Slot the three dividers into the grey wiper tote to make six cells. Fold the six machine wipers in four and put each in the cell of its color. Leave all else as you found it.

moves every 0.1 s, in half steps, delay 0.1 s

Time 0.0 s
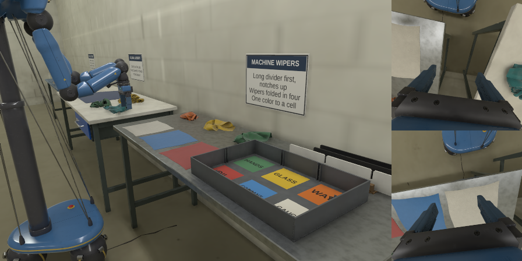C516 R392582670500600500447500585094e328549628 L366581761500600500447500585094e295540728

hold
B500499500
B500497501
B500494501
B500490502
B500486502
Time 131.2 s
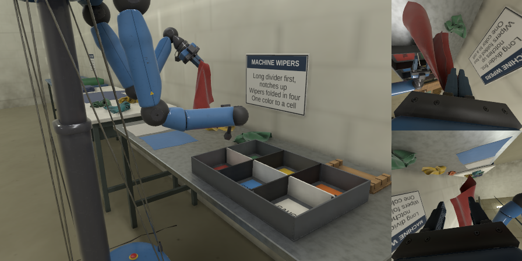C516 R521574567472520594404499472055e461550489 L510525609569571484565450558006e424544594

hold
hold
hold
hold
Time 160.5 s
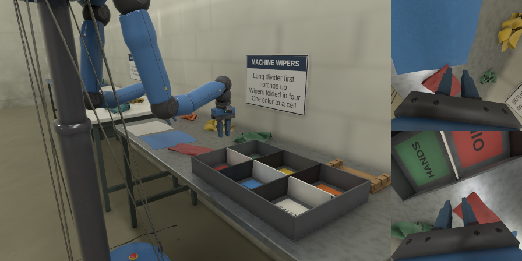C516 R526597556500600500407501464026e468548502 L464597624549587506580452536024e380548563

R479510515500516500500
R474512519500520500500
R467514526500526500500
R463516530500532500500
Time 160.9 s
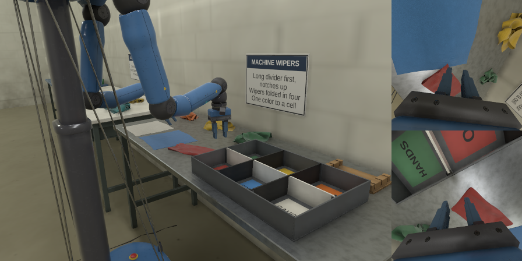C516 R522599560501600500403501476044e467548502 L464597624549587506580452536024e380548563

R461518532501534502500
R461520532501534502500
R460520533498534501500
R460518533500532500500
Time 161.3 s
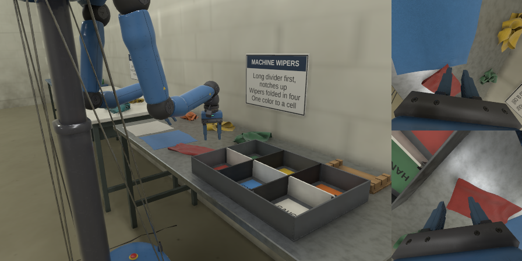C516 R512604568500600499400500506054e464548504 L464597624549587506580452536024e380548563

R461518532501532502500
R461518532501534502500
R460518533500534500500
R460518533500534500500
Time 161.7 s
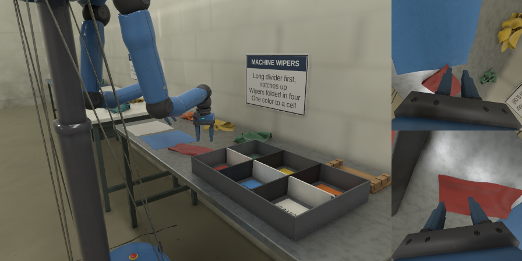C516 R503608575500600499405500531054e463548506 L464597624549587506580452536024e380548563

R461518532501534502500
R463520530501532502500
R466526528500528500500
R473534524500520500500
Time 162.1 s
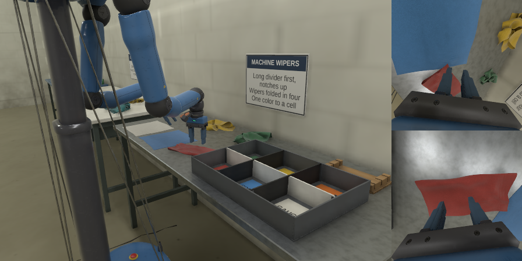C516 R495614582500600499415500553054e462547510 L464597624549587506580452536024e380548563

R484536518501510502500
R489536512
R493528508
R497520505502500499500
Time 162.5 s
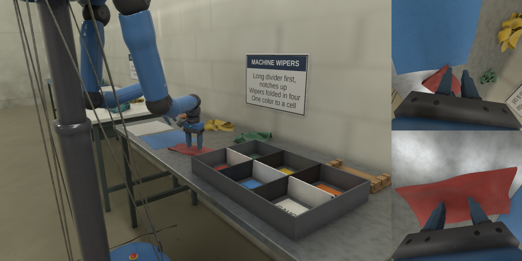C516 R492621585499600499417500556054e463546513 L464597624549587506580452536024e380548563

R498510501
hold
hold
hold
R500502500
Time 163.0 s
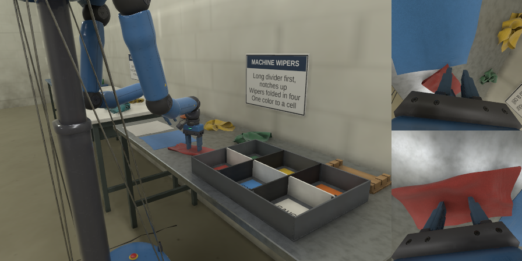C516 R492622585500600500418500557054e462546513 L464597624549587506580452536024e380548563

R500504500
R500506500
R500508500
R500506500
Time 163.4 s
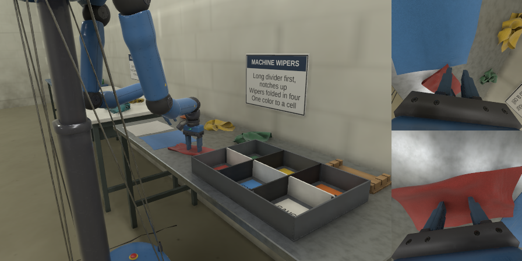C516 R492624585500600500418500557054e463546513 L464597624549587506580452536024e380548563

R500506500
R500508500
hold
hold
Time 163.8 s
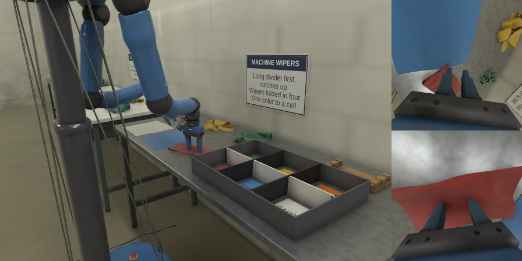C516 R492624585500600500418500557054e463546514 L464597624549587506580452536024e380548563

hold
R499508498500500500490
R499508498500500500490 L501500502
R499506498498500501490
hold
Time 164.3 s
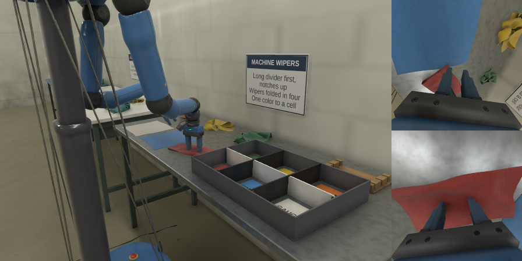C516 R492624585500600500418500557044e463546514 L464597624549587506580452536024e380548563

R500508497500500500490
R500508497500500500490
R500508497500500500490
R499508498500500500490
R499508498498500501490
